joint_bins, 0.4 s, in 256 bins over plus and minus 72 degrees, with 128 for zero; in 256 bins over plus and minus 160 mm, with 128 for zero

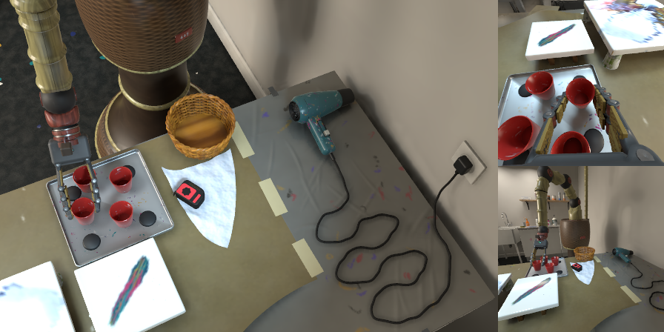R joints 61 42 39 91 142 41 2, 440 -512 59, 64 -34 -69, -42 -91 6, 52. Torso joints 320. Base. Camera 1131 -662 1370, -34 36 -87, 66 75 5

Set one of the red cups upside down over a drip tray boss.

139 128 131 120 89 141 79 95 128 128 128 128
